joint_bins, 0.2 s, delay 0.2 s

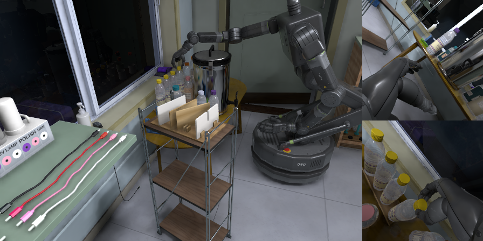R joints 88 19 -58 49 46 -61 20, 788 -190 680, 1 -1 -100, 100 9 0, 22, tips 14 29 124, 23 65 125, 6 67 125, -10 43 55, -22 42 50. L joints -16 11 -35 63 32 71 65, 220 108 420, 75 -66 0, -66 -75 0, 96, tips 15 10 124, 21 -104 125, 4 -104 125, -13 -104 122, -28 -103 103. Torso joints 98. Base. Camera 531 1556 1278, 13 -85 -51, -99 -12 -6

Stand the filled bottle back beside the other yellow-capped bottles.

128 128 128 127 128 129 128 20 128 128 128 128 128 128 128 128 128 128 128 128 128 128 128 128 128 128 128 128 128 128 255 128 128 128 128 128 128 128 128 128 128 128 128 128 128 128 128 128 128 128
